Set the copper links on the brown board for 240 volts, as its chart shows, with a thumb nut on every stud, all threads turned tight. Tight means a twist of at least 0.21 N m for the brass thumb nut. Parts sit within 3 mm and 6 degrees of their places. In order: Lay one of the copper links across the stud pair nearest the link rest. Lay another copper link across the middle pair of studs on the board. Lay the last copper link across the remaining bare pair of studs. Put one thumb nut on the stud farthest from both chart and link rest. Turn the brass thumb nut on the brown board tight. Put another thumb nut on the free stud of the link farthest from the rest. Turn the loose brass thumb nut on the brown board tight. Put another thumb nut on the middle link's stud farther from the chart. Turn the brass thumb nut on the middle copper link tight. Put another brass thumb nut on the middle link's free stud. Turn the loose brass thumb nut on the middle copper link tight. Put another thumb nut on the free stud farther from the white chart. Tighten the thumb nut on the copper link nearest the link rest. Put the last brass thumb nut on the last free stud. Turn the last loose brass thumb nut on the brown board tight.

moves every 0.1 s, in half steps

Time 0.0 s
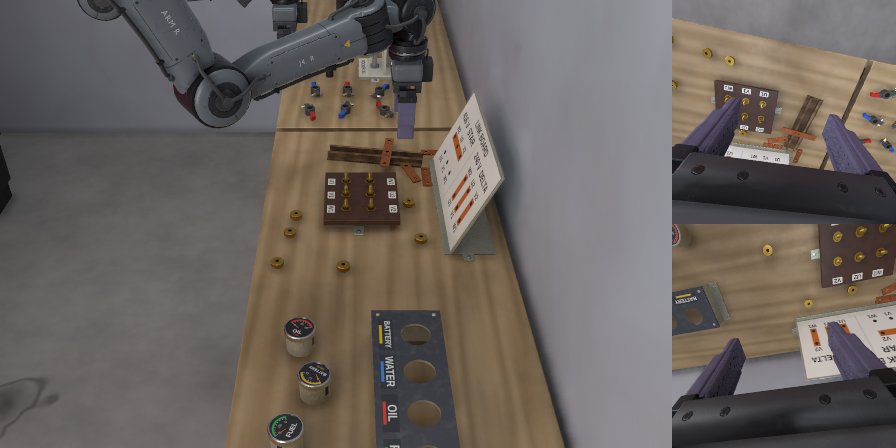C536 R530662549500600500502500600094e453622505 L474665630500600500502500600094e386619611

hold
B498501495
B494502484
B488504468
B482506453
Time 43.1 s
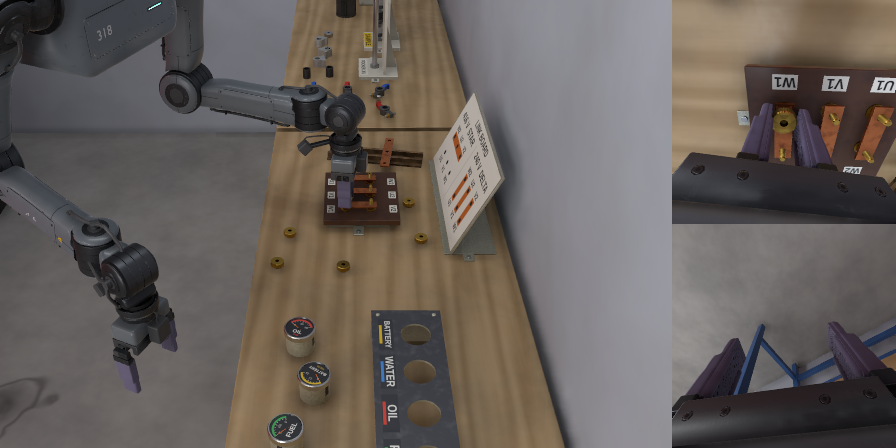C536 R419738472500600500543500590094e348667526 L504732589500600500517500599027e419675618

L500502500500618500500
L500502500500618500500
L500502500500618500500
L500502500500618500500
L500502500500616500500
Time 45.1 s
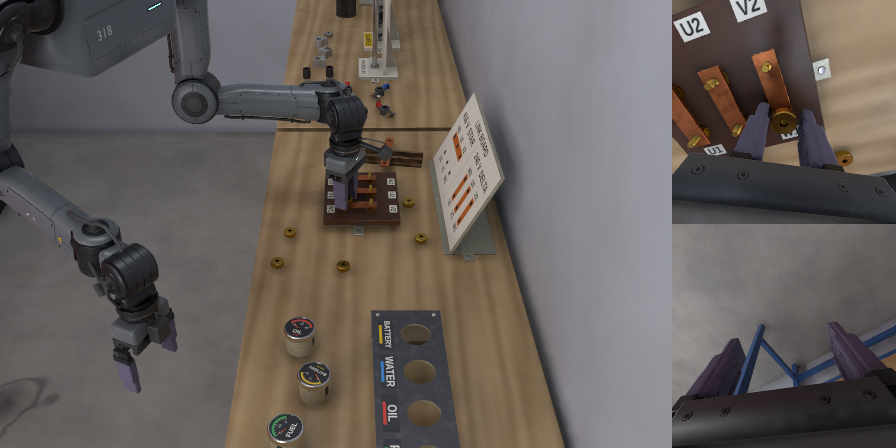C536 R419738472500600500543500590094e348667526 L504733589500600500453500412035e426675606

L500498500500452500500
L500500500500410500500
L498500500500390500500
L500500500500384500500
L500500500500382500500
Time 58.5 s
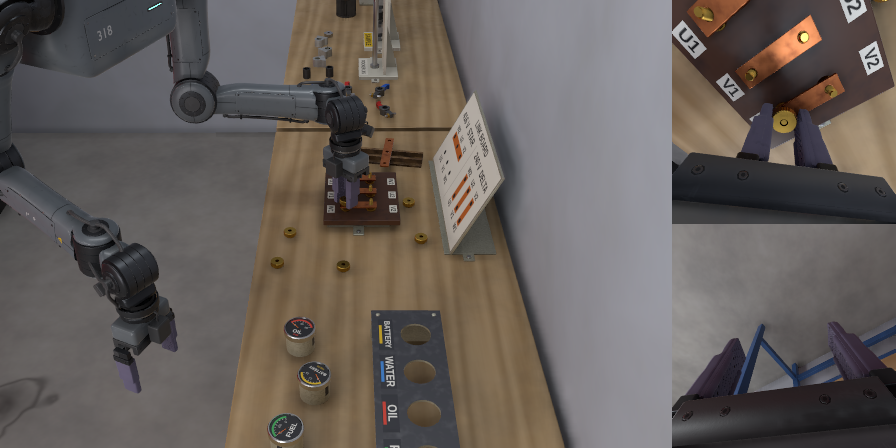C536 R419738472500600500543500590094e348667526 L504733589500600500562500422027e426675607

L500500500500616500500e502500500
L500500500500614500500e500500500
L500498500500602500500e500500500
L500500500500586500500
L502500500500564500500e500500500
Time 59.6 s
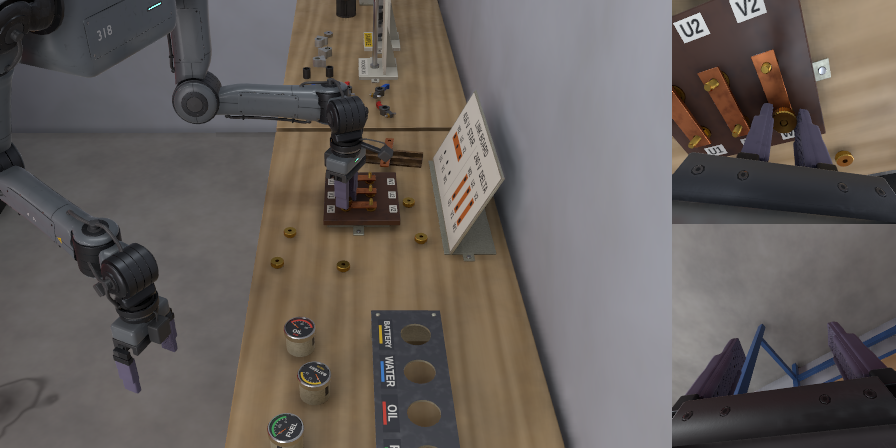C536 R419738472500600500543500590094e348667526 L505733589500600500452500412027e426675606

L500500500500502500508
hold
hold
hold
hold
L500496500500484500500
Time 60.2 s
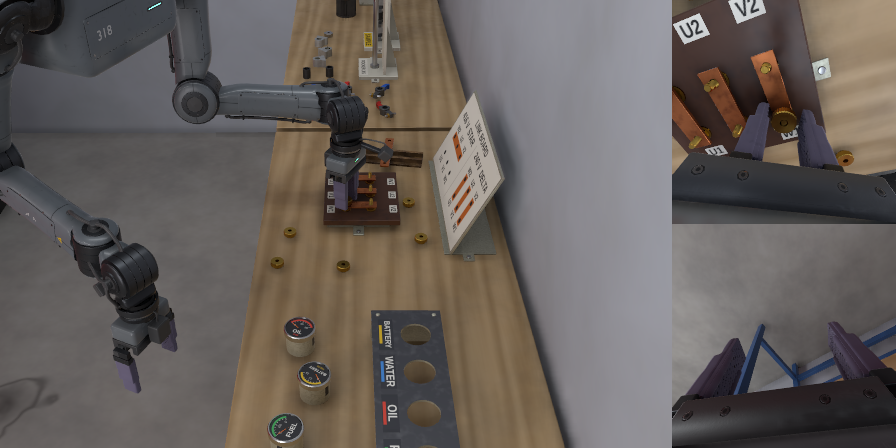C536 R419738472500600500543500590094e348667526 L505733589500600500452500413035e426675606

L500490500500454500500
L502482502500424500500
L509474502500402500500
L522476508500390500500
L539484512500386500500
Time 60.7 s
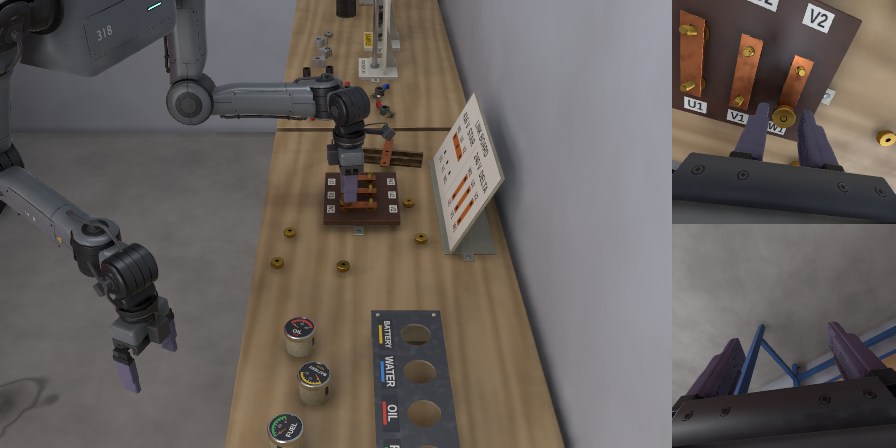C536 R418738472500600500543500590094e348667526 L507728590499600500524500403035e424674604

L555492517502386500505
L566496521502386500500
L568498523500386498500
L568500521500386498500
L566504521502388500500
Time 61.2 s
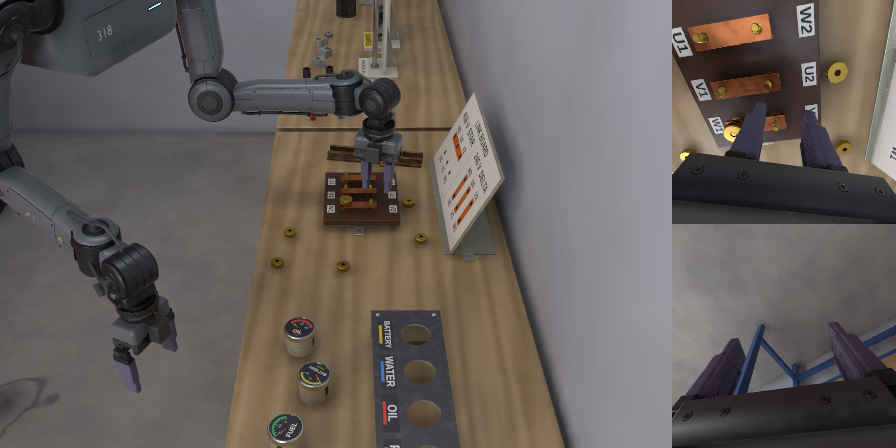C536 R419738472500600500543500590094e348667526 L524727595500600499597500476040e436675610

L568506523502386500500
L563510520500386500500
L553518518500386500500
L539524512500386498500
L524528507502386498500
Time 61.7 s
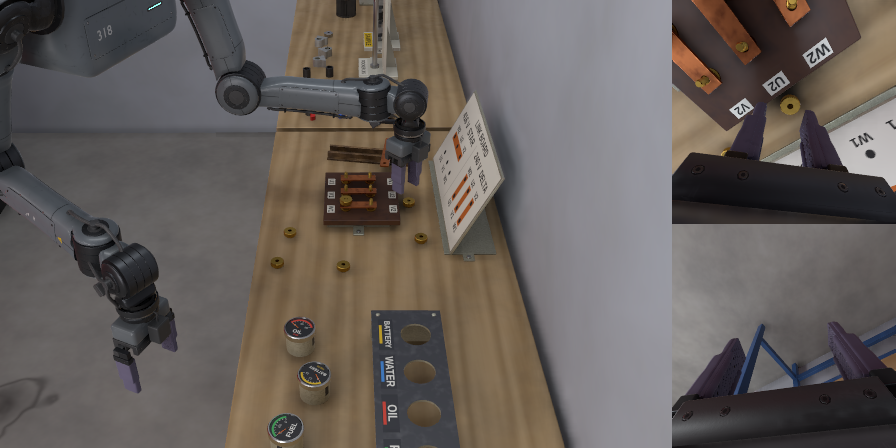C536 R419738472500600500543500590094e348667526 L539731601500600500566500575040e450673612

L511526504500398500500
L504518501500416500500
L500512500500442500500
L500508500500468500500
L500504500500488500500
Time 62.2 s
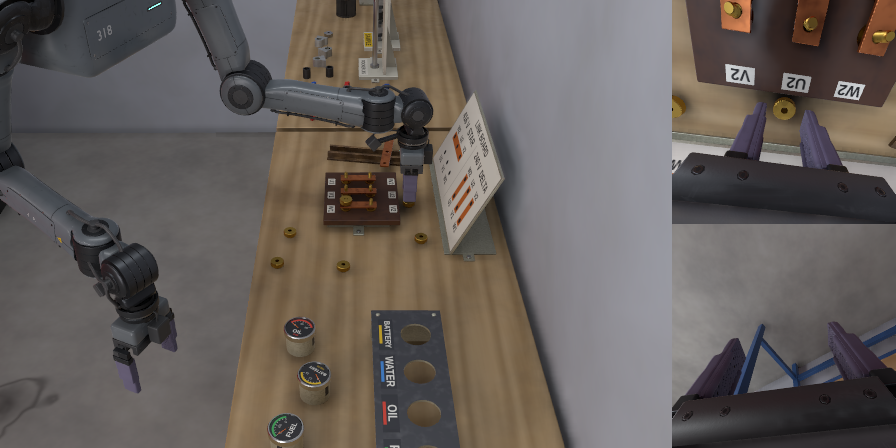C536 R418738472500600500543500590094e348667526 L541736601500600500504500600040e452672611

hold
hold
L500506500500500500500
L500514500
L500520500
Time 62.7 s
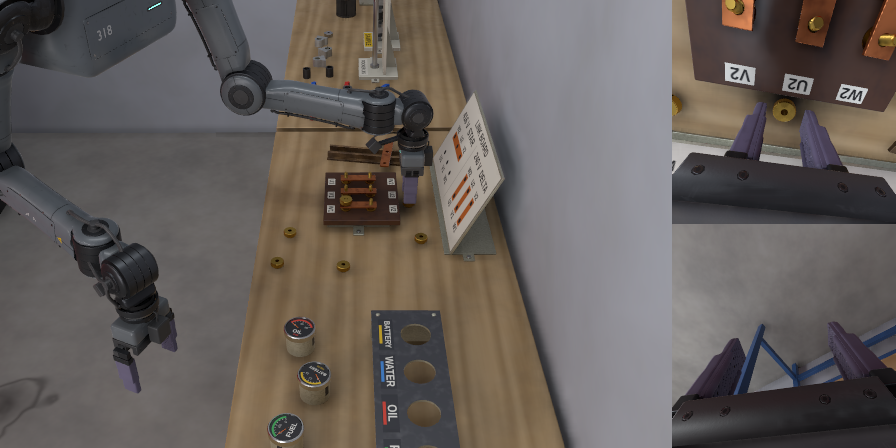C536 R419738472500600500543500590094e348667526 L541737601500600500502500600040e452672610

L500522500
L500522500
L500516500
L500510500
L500506500500500500460
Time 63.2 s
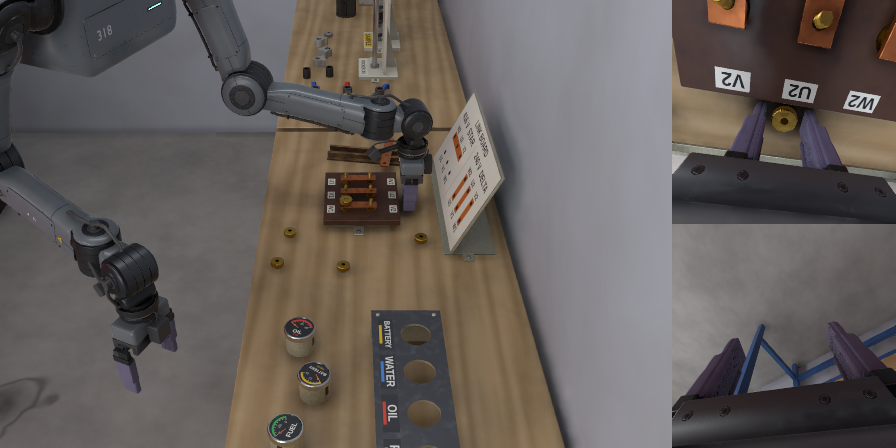C536 R419738472500600500543500590094e348667526 L541742601500600500503500600040e453672609

hold
hold
hold
hold
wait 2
L500494500
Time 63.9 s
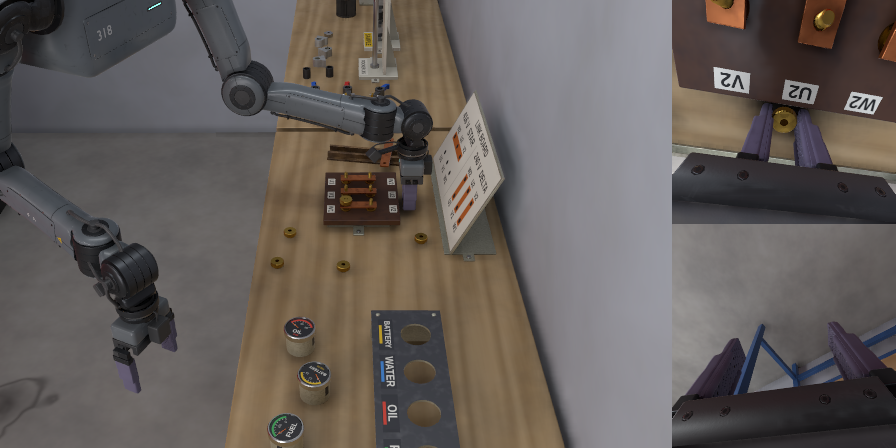C536 R419738472500600500543500590094e348667526 L541742601500600500503500600027e453672609

L500488500
L500482500
L498476500500496500500
L496468499500470500500
L493460497500442500500
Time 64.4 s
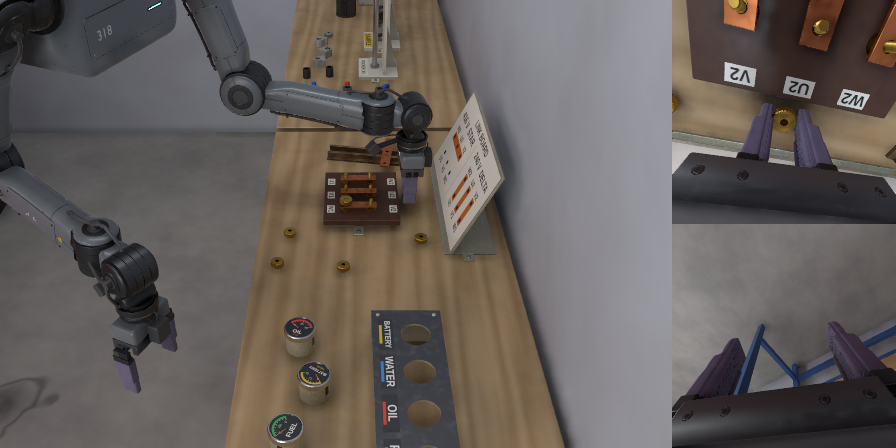C536 R419738472500600500543500590094e348667526 L540737601500600500493500600027e452672610

L490456492500416500500
L483456489500400500500
L473462487500392502500
L466472483500390502500
L461482479500392502500
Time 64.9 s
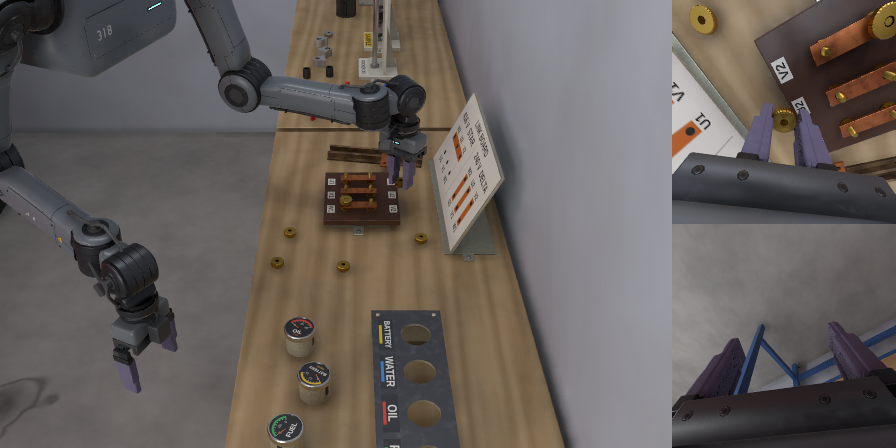C536 R419738472500600500543500590094e348667526 L534726598500600500416500554027e451672616

L458490476500392500500
L456498476500392500500
L457502478500392502500e488502523
L461502479500390502500e477504517
L465502481500390500500e476504511
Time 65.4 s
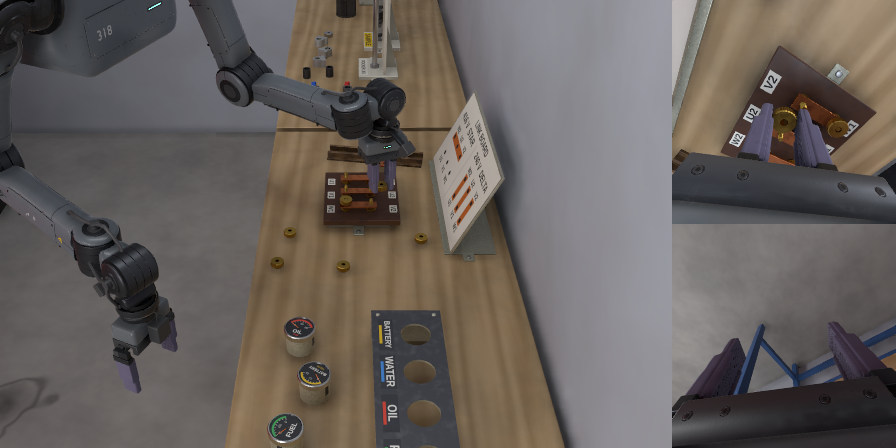C536 R419738472500600500543500590094e348667526 L524725592500600500406500465027e449673623

L472506485500390498500e480504504
L482508490500394500500e483504497
L491508494500410500500e493502493
L498508498500430500500e496502491
L500508500500456500500e496502493
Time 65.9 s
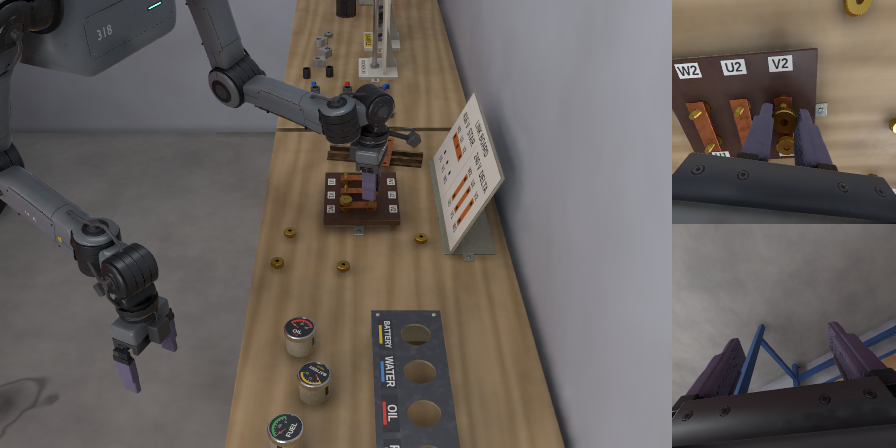C536 R419738472500600500543500590094e348667526 L518727589500600500478500402027e445673622

L500504502500480500500
hold
L500500500500498500500
hold
hold
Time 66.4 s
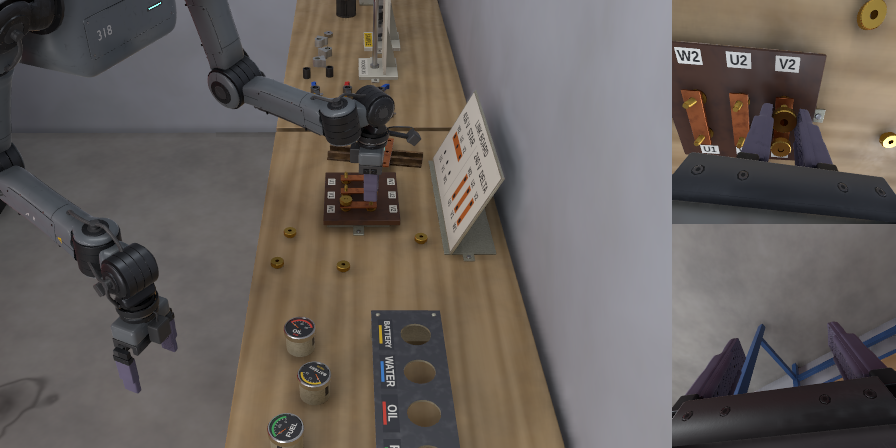C536 R419738472500600500543500590094e348667526 L518728589500600500488500401027e445674622

hold
L500502500
L500504500
L500506500
L500510500
L500510500
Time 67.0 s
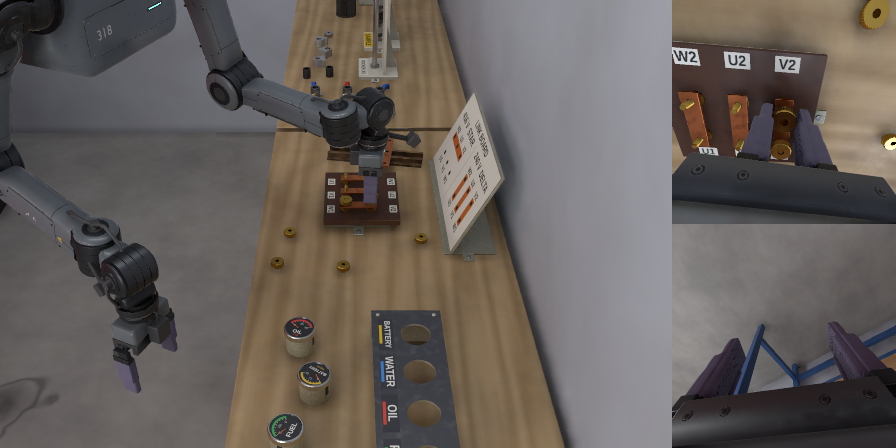C536 R419738472500600500543500590094e348667526 L518729589500600500487500401027e444674620

L500510500
L500510500
L500510500
L502510500
L500510500
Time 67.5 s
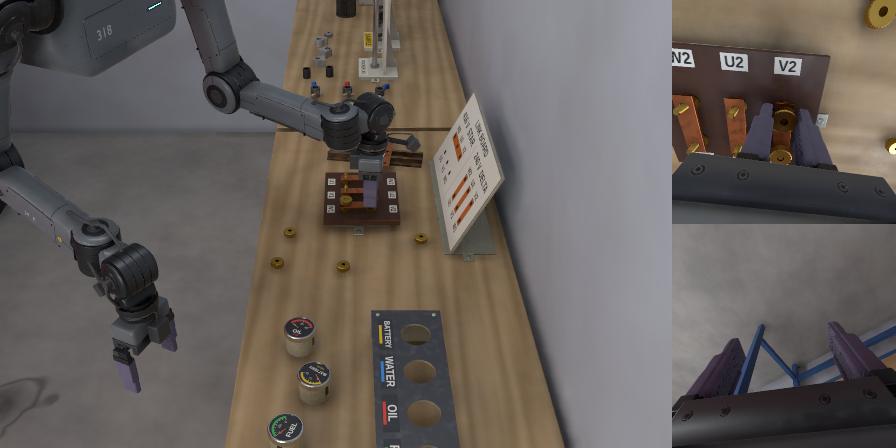C536 R418738472500600500543500590094e348667526 L518732589500600500487500401027e443674617

L500500500
hold
hold
hold
hold
hold
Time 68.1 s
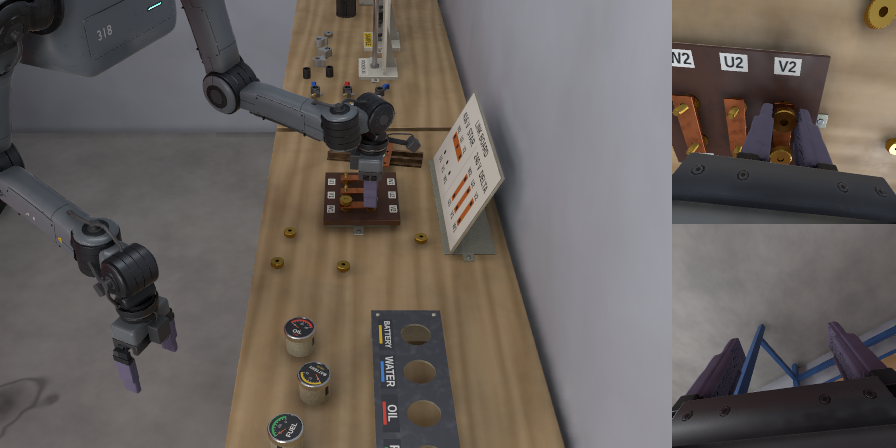C536 R419738472500600500543500590094e348667526 L518732589500600500487500401027e443674617

L502500500500546500500
L502500500500594500500
L500500500500612498500
L500502500500616500500
L500502500500618500500
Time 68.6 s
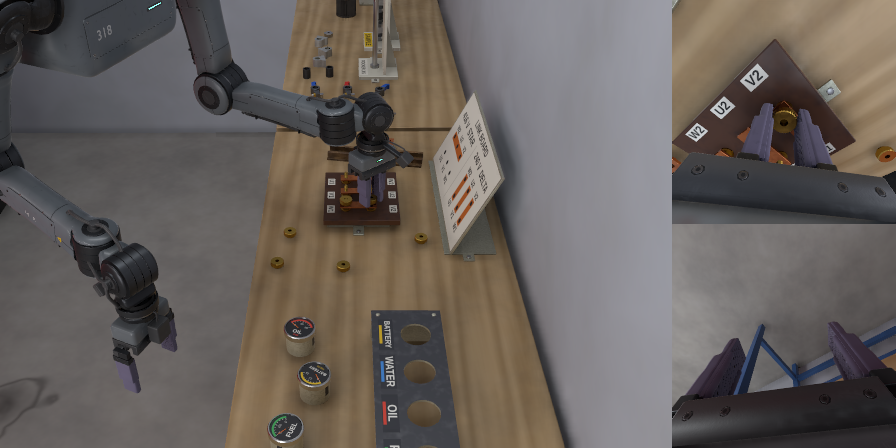C536 R418738472500600500543500590094e348667526 L518732589500600500414500449027e438675617

L500502500500618500500
L500502500500616500500
L500502500500616500500
L500500500500618500500
L500500500500618500500
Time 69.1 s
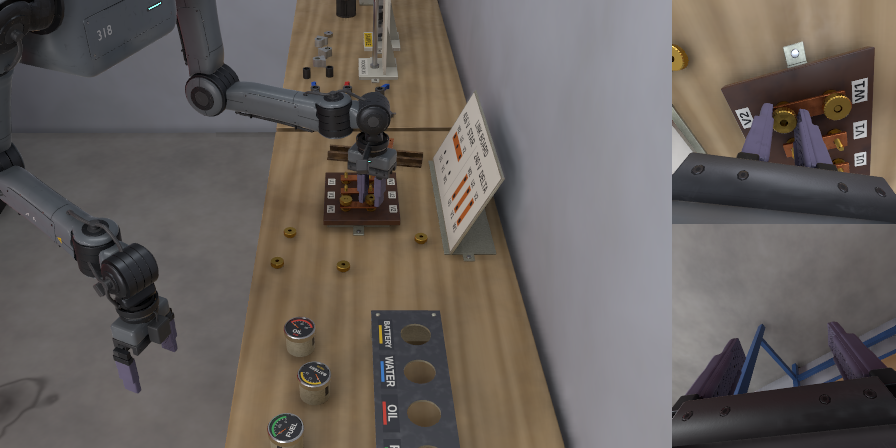C536 R419738472500600500543500590094e348667526 L519732589500600500416500555027e433675616

L500500500500618500500
L500500500500618500500
L500500500500616500500
L500500500500616500500
L500500500500618500500
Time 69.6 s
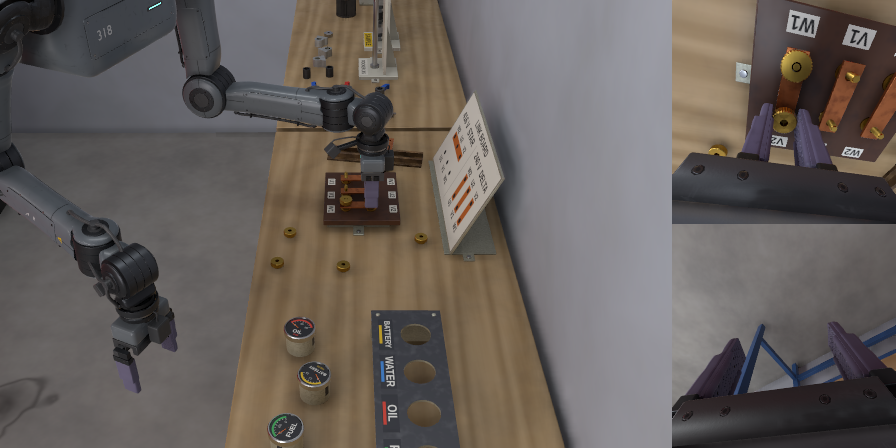C536 R419738472500600500543500590094e348667526 L519732589500600500512500599027e432675614

L500500500500618500500
L500500500500618500500
L500502500500618500500
L500502500500618500500
L500502500500616500500
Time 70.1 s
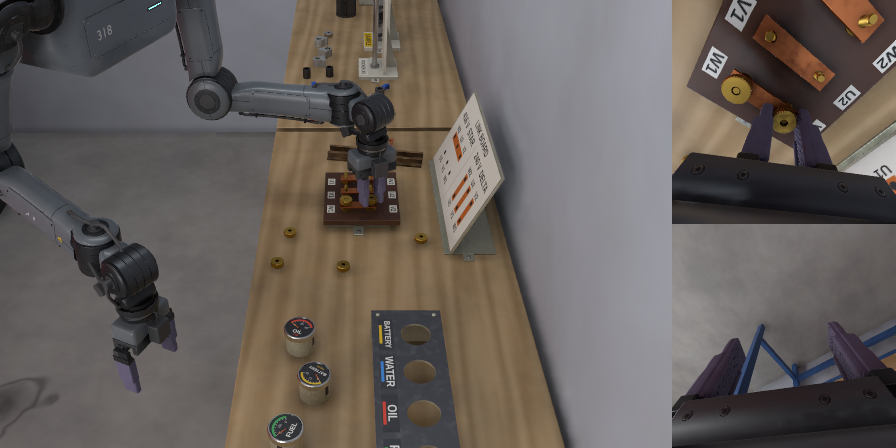C536 R419738472500600500543500590094e348667526 L519732589500600500595500532027e434675611

L500502500500616500500e526498487
L500502500500618500500
L500502500500618500500
L500502500500618500500
L500502500502618500500e508498500
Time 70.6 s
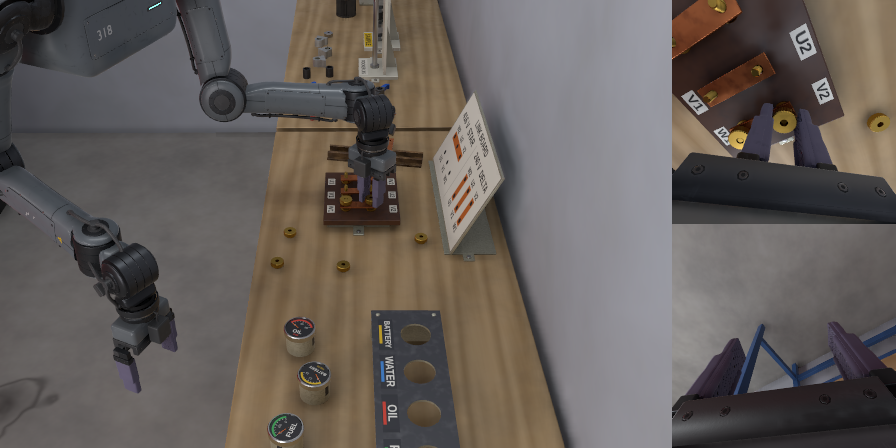C536 R419738472500600500543500590094e348667526 L518732589500600500570500429027e441674607

L500502500500618500500e497500507
L500500500500618500500e499500504
L500500500500616500500e500500502
L500500500500608500500e500500500
L500502500500592500510
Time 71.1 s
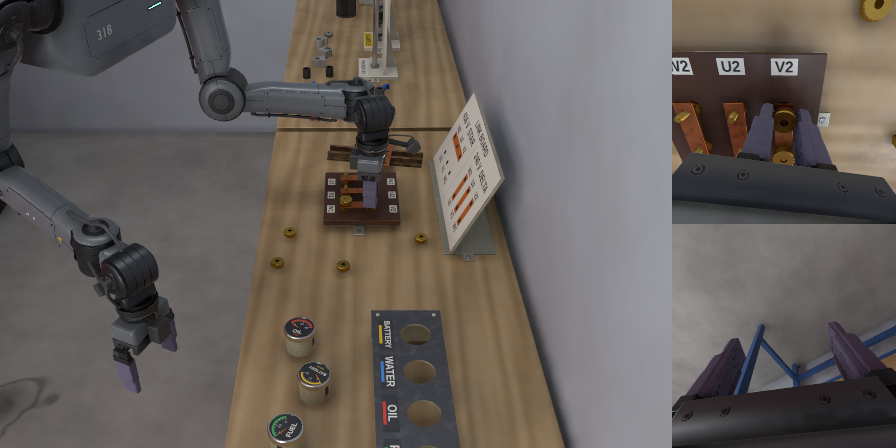C536 R419738472500600500543500590094e348667526 L518732589500600500481500402026e440674608

L500500500500556500509e504500499
hold
hold
L502500500500492500500
L502500500500454500500
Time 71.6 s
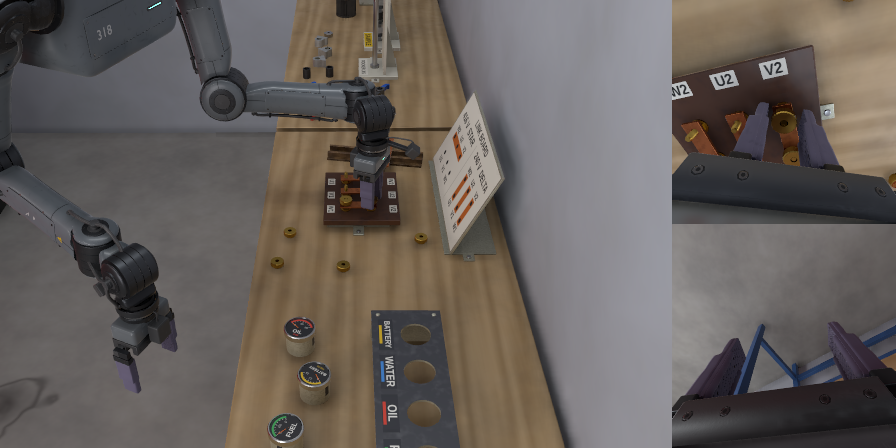C536 R419738472500600500543500590094e348667526 L519732589500600500463500407035e441674607

L500500500500410500500
L498500500500390500500
L498500500500384498500
L500500500500382498500
L500500500500384500500
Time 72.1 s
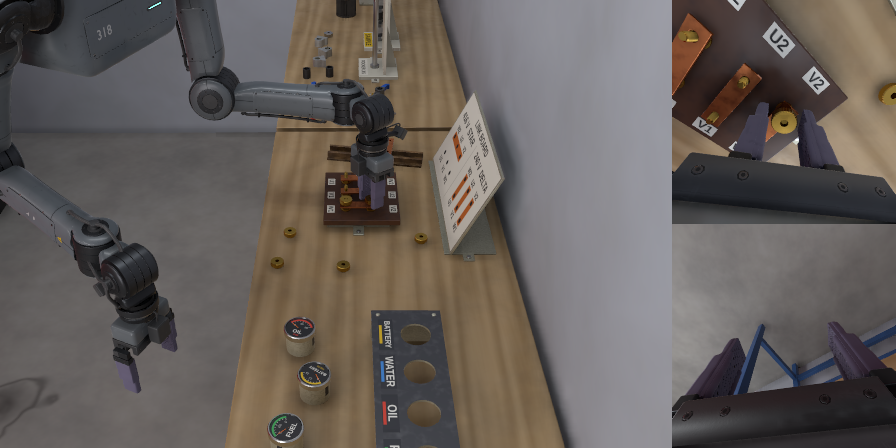C536 R419738472500600500543500590094e348667526 L518732589500600500554500416035e435675610

L500500500500384500500
L500500500500382500500
L500500500500382500500
L500498500500384500500
L502498500500384500500
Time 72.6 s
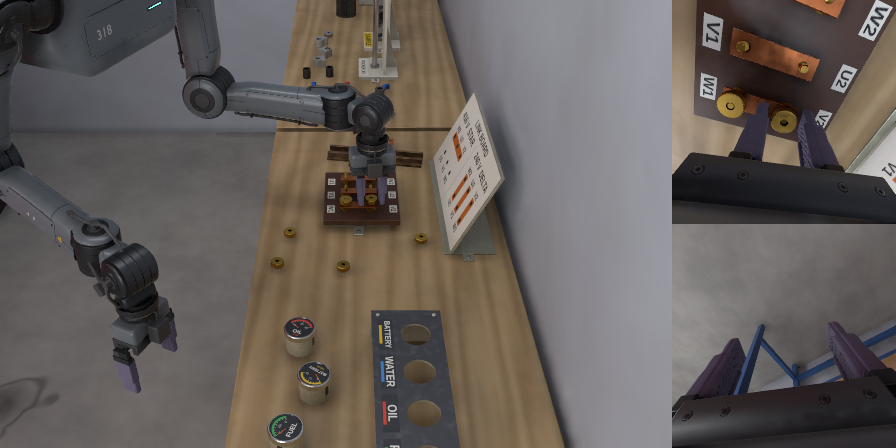C536 R419738472500600500543500590094e348667526 L518732589500600500597500522035e432675613

L500500500500382500500
L500502500500382500500
L500500500500382500500
L500500500502384500500
L500500500500384500500
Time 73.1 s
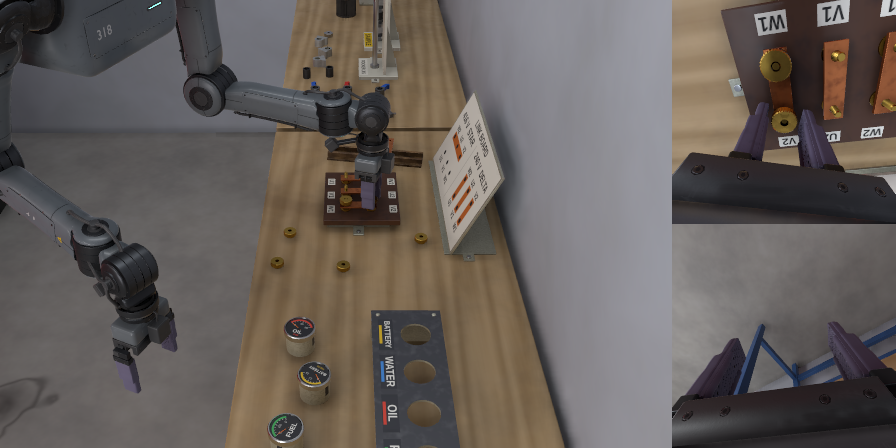C536 R419738472500600500543500590094e348667526 L518732589500600500522500597035e432675616

L500500500500382500500
L500500500500382500500
L500500502500382500500
L500498500500382500500
L500498500500384500500
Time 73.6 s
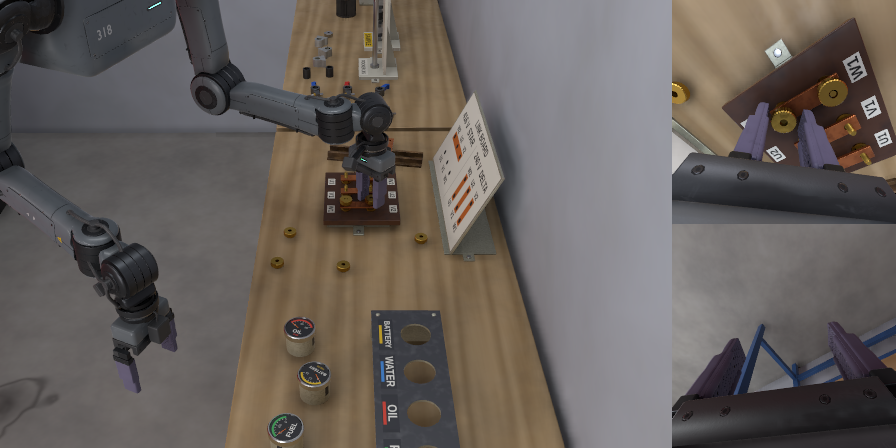C536 R419738472500600500543500590094e348667526 L518732589500600500422500562035e436675617

L500500500500384500500
L500500500500382500500
L500500500500382500500
L500500500500384500500
L502500500500384500500e512498500
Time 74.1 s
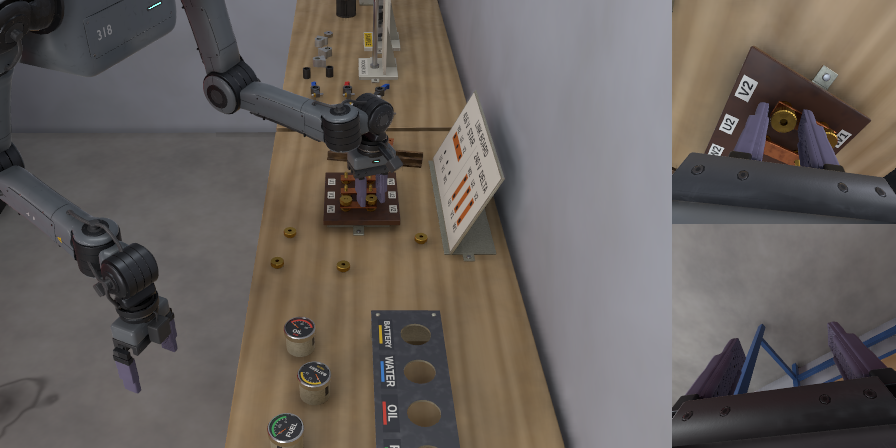C536 R419738472500600500543500590094e348667526 L518732589500600500405500467035e443674616

L502500500498382500500e498500500
L498500500498384500500e498500500
L498500500500392500500e500500502
L502500500500406500465e502498502
L500500500500444500500
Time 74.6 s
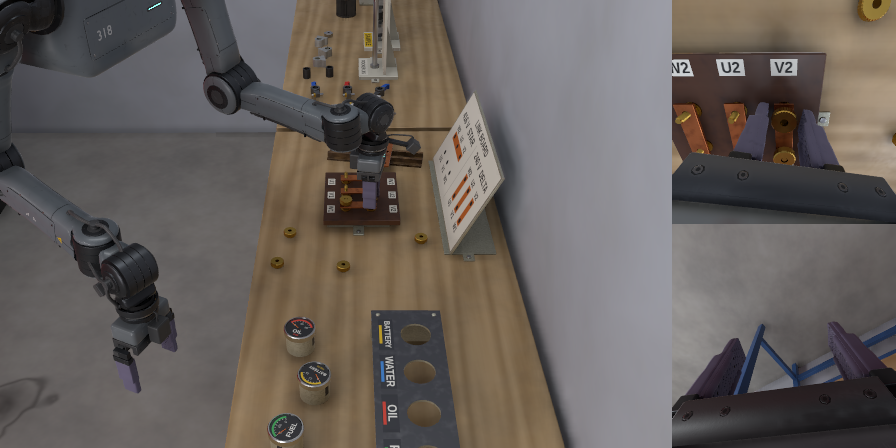C536 R419738472500600500543500590094e348667526 L519732589500600500484500401035e443674616

hold
hold
hold
hold
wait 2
L500500500500546500500
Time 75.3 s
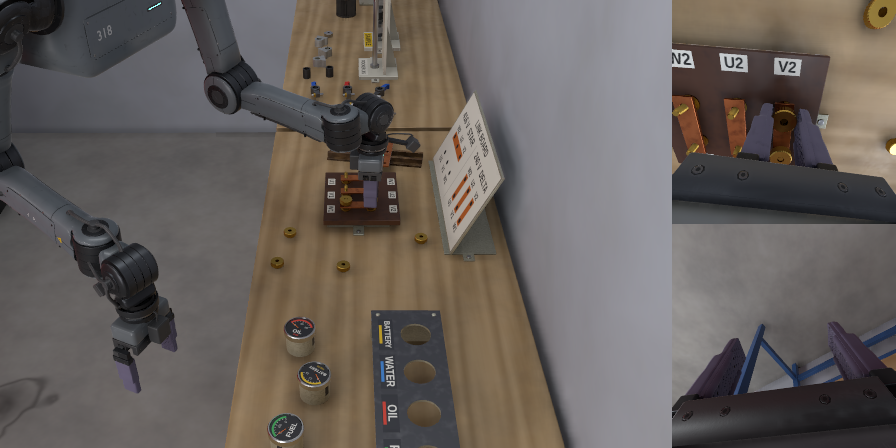C536 R419738472500600500543500590094e348667526 L518732589500600500487500401027e443674616

L500500500500594500500
L500500500500612500500
L500500500500616500500
L500500500500618500500
L500500500500618500500
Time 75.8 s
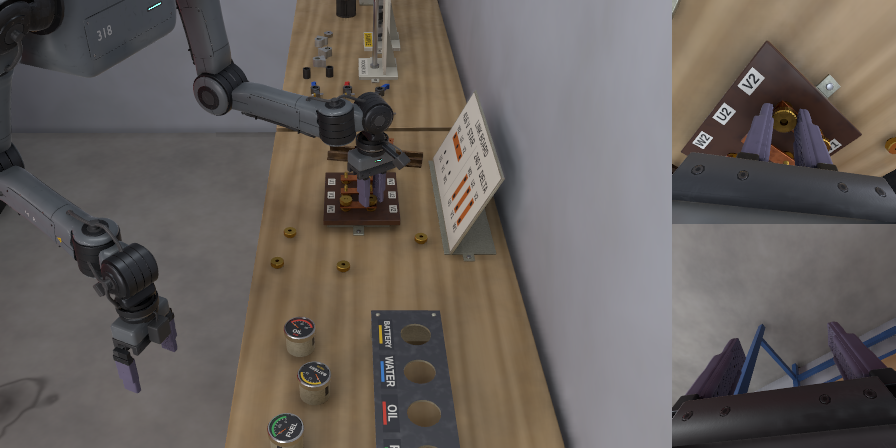C536 R419738472500600500543500590094e348667526 L518732589500600500409500458027e437675616

L500500500500618500500
L500500500502618500500
L500500500502616500500
L500500500500616500500
L500500500500618500500
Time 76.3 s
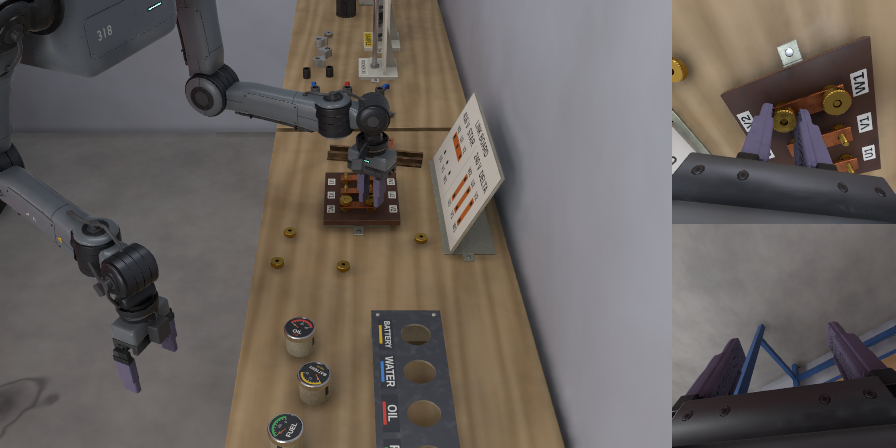C536 R419738472500600500543500590094e348667526 L519732589500600500423500563027e433675616

L500500500500618500500
L500500500500618500500
L500500500500618500500
L500500500500618500500
L500500500500618500500
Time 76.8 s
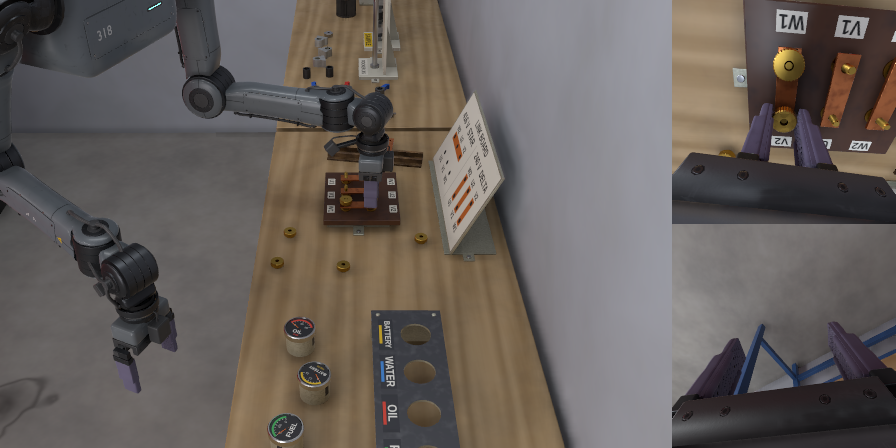C536 R419738472500600500543500590094e348667526 L519732589500600500524500597027e432675614

L500500500500616500500
L500500500500616500500
L500500500500618500500
L500500500500618500500e521496485
L500500500500616500500
